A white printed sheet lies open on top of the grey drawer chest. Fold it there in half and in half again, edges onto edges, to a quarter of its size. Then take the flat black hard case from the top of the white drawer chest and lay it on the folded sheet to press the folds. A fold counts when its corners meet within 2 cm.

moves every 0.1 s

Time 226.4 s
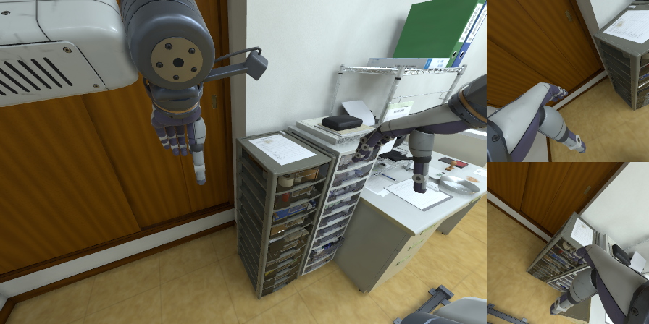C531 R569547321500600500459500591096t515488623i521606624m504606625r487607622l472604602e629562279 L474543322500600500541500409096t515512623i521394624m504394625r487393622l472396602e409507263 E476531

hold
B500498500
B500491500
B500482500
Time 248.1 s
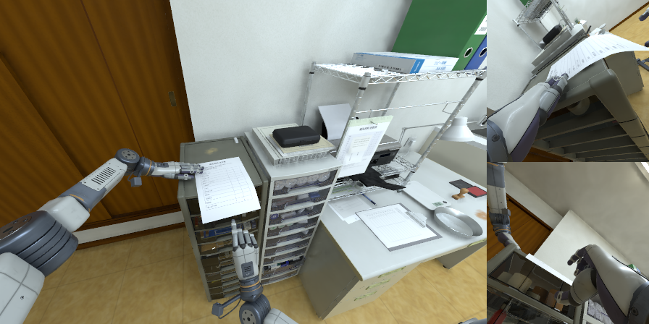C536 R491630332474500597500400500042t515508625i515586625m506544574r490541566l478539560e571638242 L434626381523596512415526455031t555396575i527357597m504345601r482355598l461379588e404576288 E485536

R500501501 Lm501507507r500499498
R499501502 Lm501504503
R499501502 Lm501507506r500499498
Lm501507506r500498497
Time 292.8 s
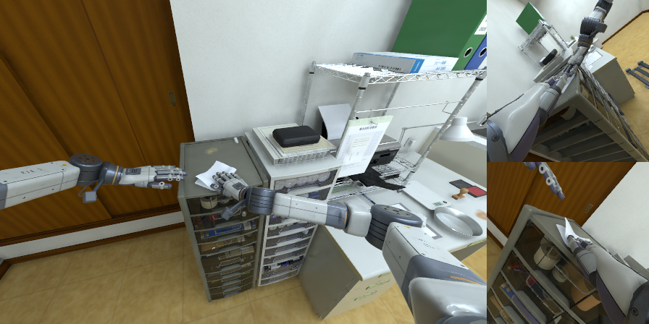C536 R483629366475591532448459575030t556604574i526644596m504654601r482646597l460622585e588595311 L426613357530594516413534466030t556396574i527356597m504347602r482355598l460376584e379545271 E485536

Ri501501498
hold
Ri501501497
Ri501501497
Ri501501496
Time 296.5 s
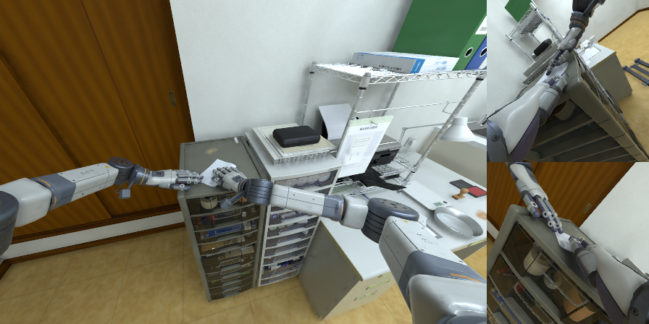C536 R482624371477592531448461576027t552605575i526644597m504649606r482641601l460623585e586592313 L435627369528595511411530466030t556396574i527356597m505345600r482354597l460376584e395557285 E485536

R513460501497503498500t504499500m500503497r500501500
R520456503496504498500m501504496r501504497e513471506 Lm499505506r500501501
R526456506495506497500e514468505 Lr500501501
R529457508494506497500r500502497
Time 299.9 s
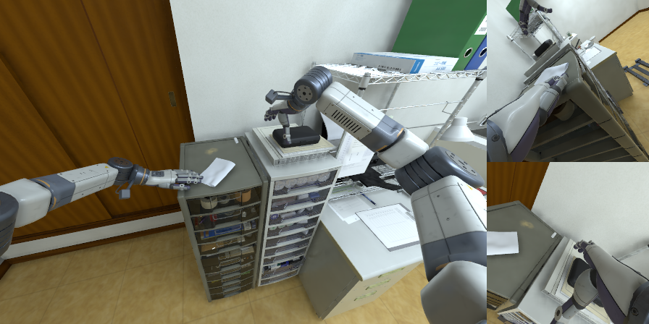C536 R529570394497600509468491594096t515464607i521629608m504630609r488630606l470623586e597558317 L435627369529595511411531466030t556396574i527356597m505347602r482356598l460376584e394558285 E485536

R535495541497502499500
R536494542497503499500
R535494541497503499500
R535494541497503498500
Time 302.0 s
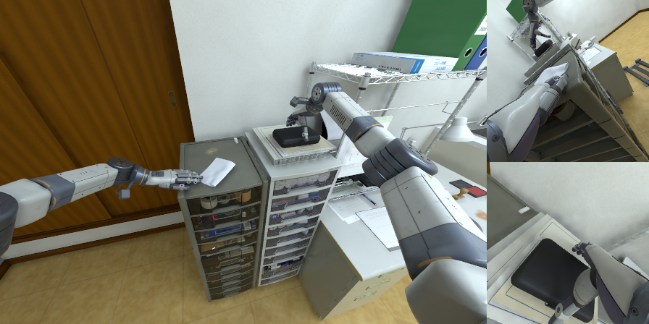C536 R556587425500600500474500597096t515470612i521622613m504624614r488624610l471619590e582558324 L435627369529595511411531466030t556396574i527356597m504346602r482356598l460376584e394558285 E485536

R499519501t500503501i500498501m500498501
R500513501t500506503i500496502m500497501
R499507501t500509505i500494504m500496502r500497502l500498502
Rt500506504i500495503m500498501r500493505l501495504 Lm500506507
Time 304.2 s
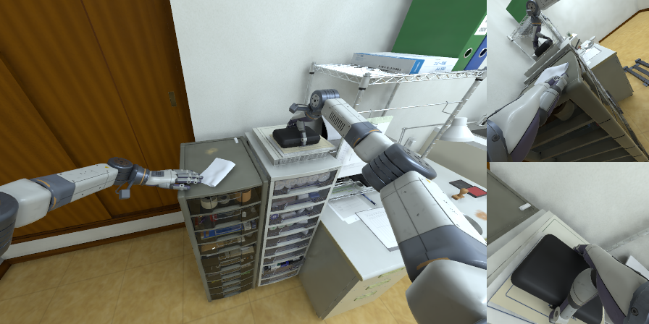C536 R556593425499600501474499597096t515479618i521616618m504614620r488615617l472612597e583561324 L435627369529595511411531466030t556396574i527356597m504347602r482356598l460376584e394558285 E485536

Rm500496501l500496503
Rt499512504l500495503
Rt499513504r500497501
Rt499514505i500490504m500496501
hold
Rt498516505i500489504m500495501l500497502
hold
Rt498518505i500489504m500495501 Lm500506506
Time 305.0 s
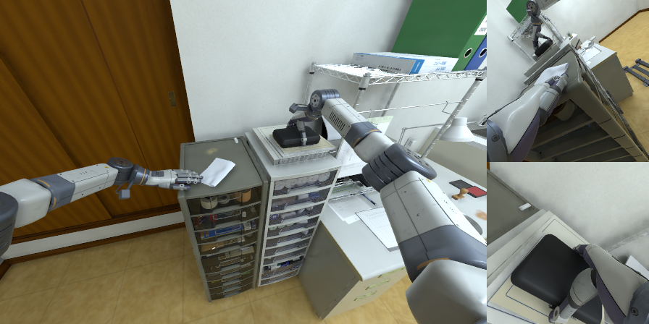C536 R556593425500600500474499597096t515479618i521615618m504613621r488614617l472610598e583561324 L435627369529595511411531466030t556396574i527356597m504347602r482356598l460376584e394558285 E485536

R500499501t498519505m501494501r500497501
R500494501
R500485501t498520506i500487505m501493502r500496502
R498475500
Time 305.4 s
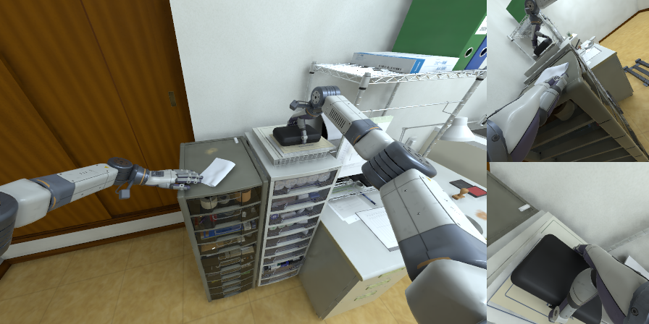C536 R556590425500600500474500597096t516479618i521615618m504613621r488613618l472610598e582559324 L435627369529595511411531466030t556396574i527356597m505346602r482356598l460376584e394558284 E485536

R488470497500497500500t497522506m500492502r500495502
R476471493500493500500
R464482489500490500500t498525506i500487504r500494502l500497502
R457493487500488500500
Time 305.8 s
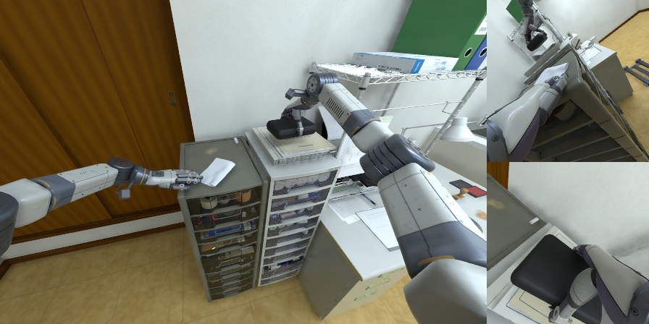C536 R546580421500600500465500594096t515479618i521614618m504612621r487613618l472609598e580556325 L435627369529595511411531466030t556396574i527356597m504347602r482356598l460376584e394558285 E485536

R453500486500486500500e495502502
R453501486500486500500t497524506m501491502l500496503 Lm499506507
R454501486500487500500
R455501486499487500500
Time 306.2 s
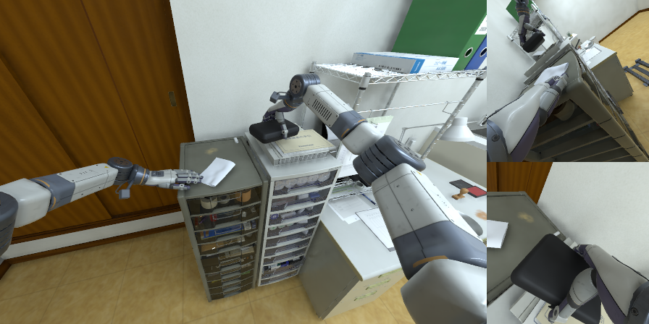C536 R528580416500600500448500585096t516479618i521614618m504612621r487613618l471609599e577557326 L435627369529595511411531466030t556396574i527356597m504346602r482356598l460376584e394558285 E485536

R460500488500488500500t495524506r501493503l501497502 Lm499507507
R467501490500491500500
R480501494500495500500
Rt495523506r500491503l501496502
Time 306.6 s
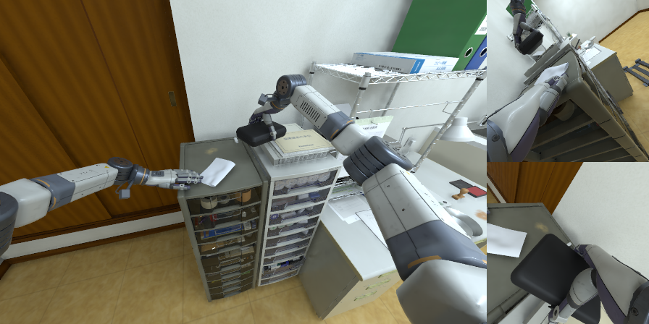C536 R516581412501600500439500579096t516479618i521614618m504612622r488613619l472609599e572558327 L435627369529595511411531466030t556396574i527356597m504347602r482356598l460376584e394558285 E485536

hold
hold
Rt494523505i501489504r500491503
R499500501500499500500
R491501498500497500500
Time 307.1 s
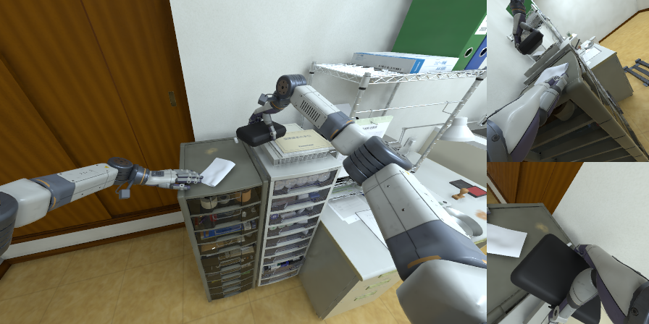C536 R516581412500600500438500579096t515479618i521614618m504612622r488612619l472609599e572558327 L435627369529595511411531466030t556396574i527356597m504347602r482356598l460376584e394558285 E485536

R480503494500494500500m500490501r501490503l500496503
R467505490500490500500
R458506488500487500500 Lm500506506
R453507487500486500500e477501504
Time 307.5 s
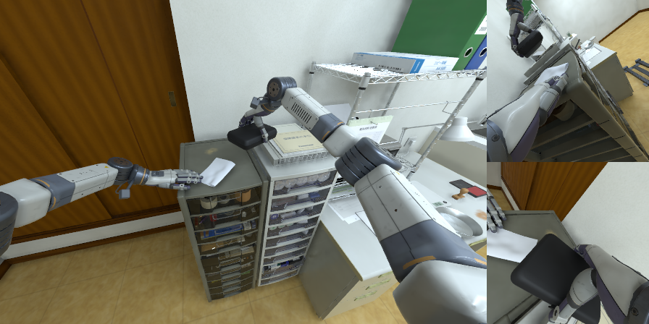C536 R505582408500600500429500570096t515479618i521614618m504612621r488612619l472609599e567559328 L435627369529595511411531466030t556396574i527356597m504347602r482356598l460376584e394558285 E485536

R453508486500486500500e475499505
R454508486500486500500m500490502r500489504l501496502
R454508486500486501500
R458516488500488501500
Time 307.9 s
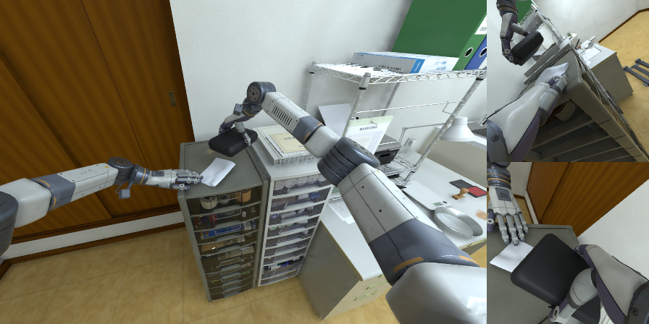C536 R486586402500600500417500555096t515479618i521614618m504612622r488612619l472608599e556560330 L435627369529595511411531466030t556396574i527356597m504347602r482356598l460376584e394558285 E485536

R464525490500490500500
R477533493499493500500
R489534497
R499531500 Lm499507507
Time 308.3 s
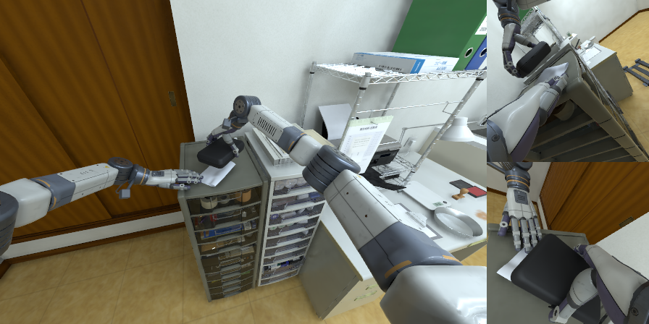C536 R476597399500600499411500546096t515479618i521614618m504612622r488612619l472608599e550566329 L435627369529595511411531466030t556396574i527356597m505346601r482356598l460376584e395558285 E485536

R501525500i501490504m500489502l501496503
R501518500501500500500
R500513500 Lm499507507
R499508501l501497502
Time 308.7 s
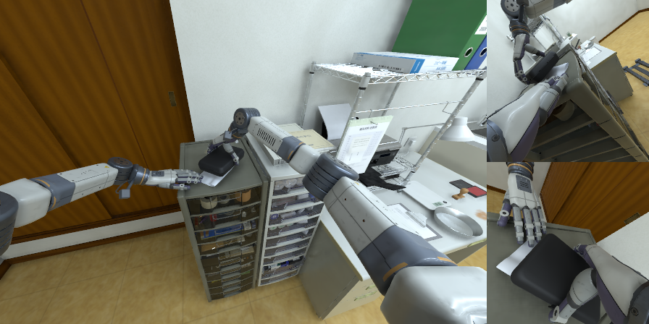C536 R476606399500600500411500546096t515479618i521614618m504612622r488612619l472609599e550570328 L435627369529595511411531466030t556396574i527356597m504347602r482356598l460376584e394558285 E485536

R499505501 L499503500
R500503500 L498498500
L497492499m500506508
R500500500 L493482496
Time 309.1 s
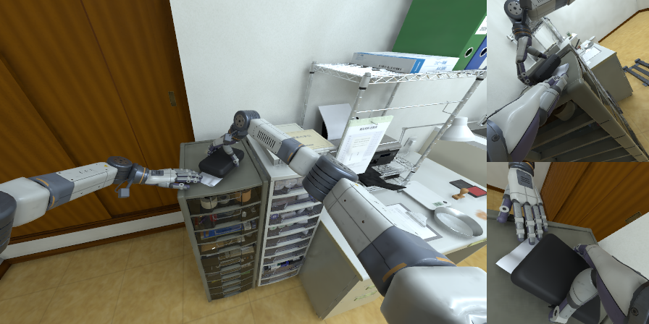C536 R476607399500600500411500546096t515479618i521614618m504612622r488612619l472609599e550571328 L434626369528595511411530466028t556396574i527356597m504349605r482356598l460376584e394556284 E485536

L488473491m500503504
L478470481m500501500r500499500
Ri501491503r501489503l500496502 L470473471m500497496e467481470
R499498497 L463477465m500495494e465483465
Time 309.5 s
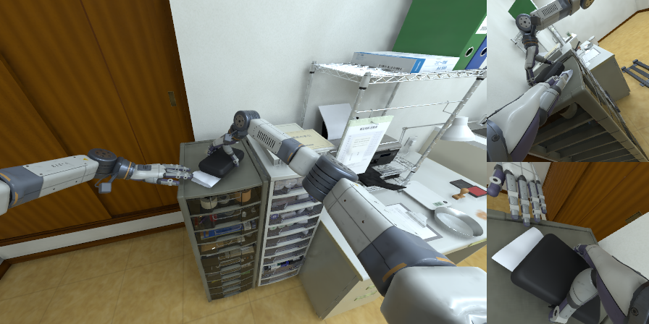C536 R476608399500600500411500546096t515479618i521614618m504612622r488612619l472609599e550571328 L427616362527596511411529466026t556396574i527356597m504354610r482355597l460376584e385548276 E485536

R497498495 L462478465
R495499491m500488502r501487504l501496503 L467481470m500495494
R494499489 L475484476e480495473
R493499487 L485490485e487501482
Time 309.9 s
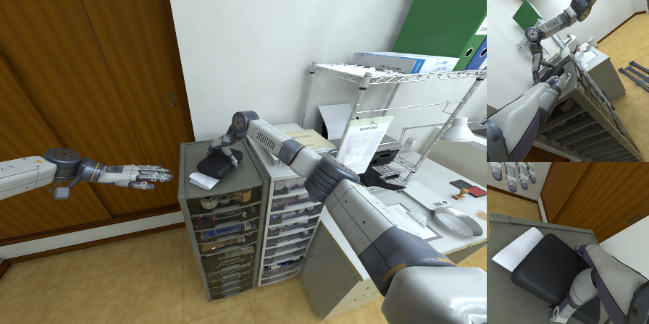C536 R475607396500600500411500546096t515479618i521614618m504612622r488612619l472609599e552572328 L414608350527596511411529466027t556396574i527356597m504351608r482355598l460376584e375543264 E485536

R493499487e506500500 L493496493m500496495
R493500487r501489503l501497502
R493500487
R494500489
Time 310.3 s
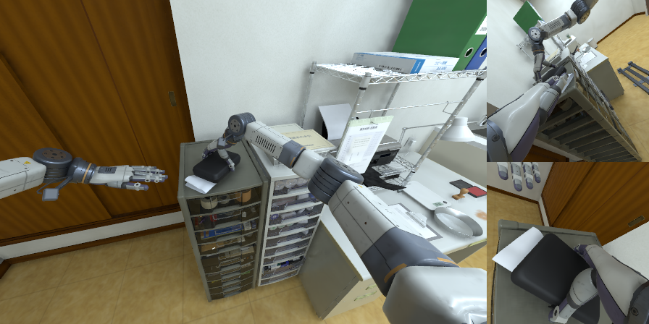C536 R472607391500600500411500546096t515479618i521614618m504612622r488612619l472609599e554573328 L412607348527596510411529466028t556396574i527356597m504351607r482355598l460376584e373544261 E485536

R495500491
R497499495
hold
hold
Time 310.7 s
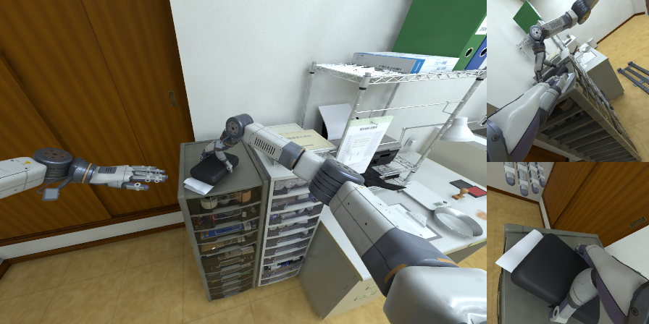C536 R470607389500600500411500546096t515479618i521614618m504612622r488612619l472609599e555573328 L412607348527596510411529466028t556396574i527356597m504351607r482355598l460376584e373544261 E485536

hold
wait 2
R500498499 L500499498
hold
L500499499
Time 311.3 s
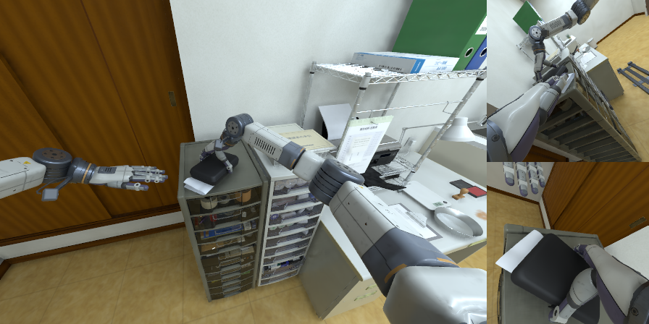C536 R470607389500600500411500546096t515479618i521614618m504612622r488612619l472609599e555573328 L412607348527596510411529466028t556396574i527356597m504351607r482355598l460376584e373543261 E485536

hold
hold
L509501499498497500500
L519504497497493501500
L530506495495490501500
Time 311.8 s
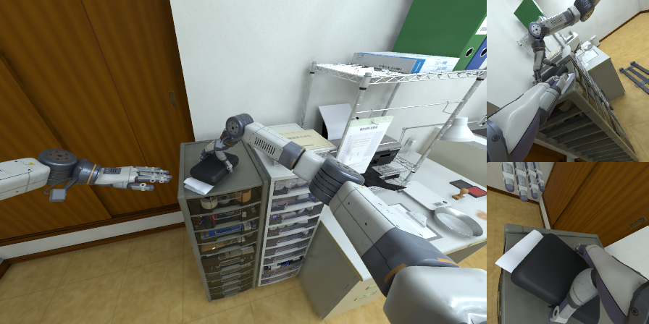C536 R471607389500600500411500546096t515479618i521614618m504612622r488612619l472609599e555573328 L417608347526596509413527460028t556396574i527356597m504351607r482355598l460376584e373542260 E485536

L535507494494488501500
L539507495493487501500e503492502
L539509495494487501500
L535513496495488501500
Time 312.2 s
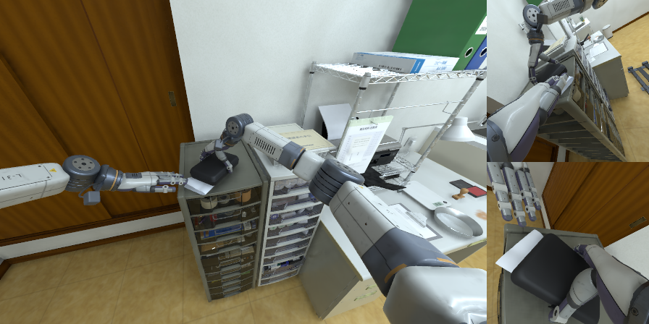C536 R470607389500600500411500546096t515479618i521614618m504612622r488612619l472609599e555573328 L432611345523597505421522443028t556396574i527356597m504351607r482355598l460376584e374538261 E485536

L529518497495490501500
L519522498497494501500
L509522500
L502520500
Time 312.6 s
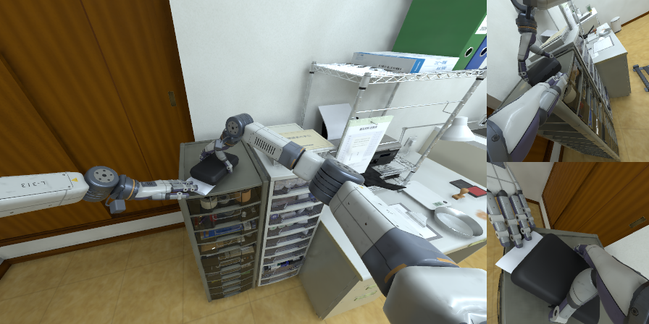C536 R470607389500600500411500546096t515479618i521614618m504612622r488612619l472609599e554573328 L438620345522598503425519436028t556396574i527356597m504351607r482355598l460376584e377538265 E485536

L499516500
R500499499 L499512500
L500509500m500496495
R501496500 L502506502m500497496
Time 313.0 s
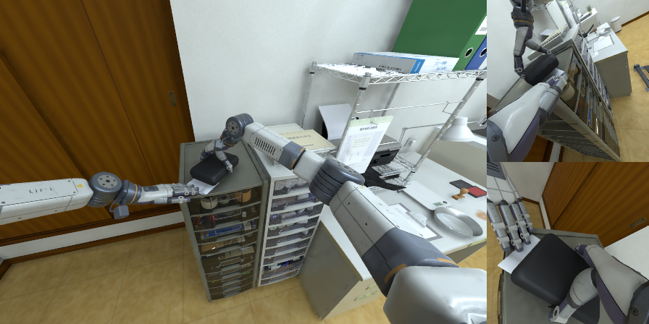C536 R471607388500600500411500546096t515479618i521614618m504612622r488612619l472609599e555573328 L438624345523597504425520437029t556396574i527356597m505347603r482355598l460376584e377542267 E485536

R500494501 L504504504499500500500m500497496
R501493503 L506503507m500498496
R502495504r501488504l501496503 L507502509m499498496
R503497506 L509502510m499498495
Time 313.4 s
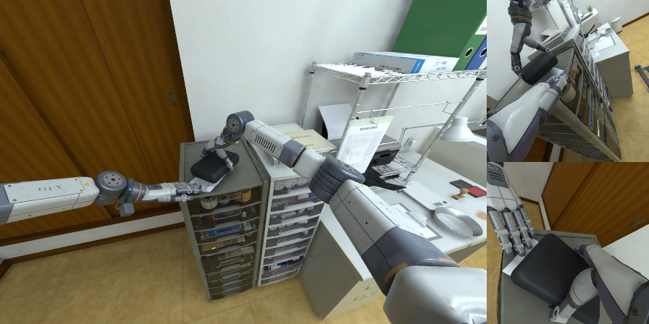C536 R471605390500600500411500546096t515479618i521614618m504612622r488612620l472609599e555572328 L441624348523597504426520436030t556396574i527356597m505346601r482354597l460376584e379543269 E485536

R503498506 L509501510m499498495r500501500
R504499507r500490503 L509501511m499498494
R504499506 L508501510m499497493
R503499505 L507501509m500498495
